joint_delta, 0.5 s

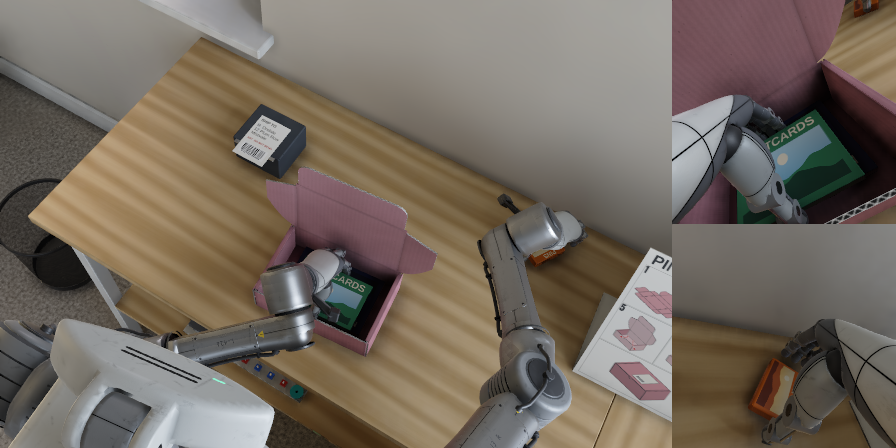R joints 54 28 -58 47 26 -56 80, 842 -307 27, 5 5 -100, 82 -58 2, 93, tips 10 -3 134, 25 105 136, 6 107 135, -12 107 132. L joints 15 12 -47 110 -8 -84 56, 536 37 31, 1 -8 -100, -100 -1 -1, 101, tips 9 11 132, 25 -107 136, 7 -107 135, -11 -107 131. Torso joints 755. Base. Camera 1 -203 1323, 46 20 -87, 45 -89 3

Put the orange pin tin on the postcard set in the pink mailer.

R498487497472496517504465t502511500i500489500m500486500r500488499 L505500500523500472497502t500505499i500495499m500494500r500494500 B500500500
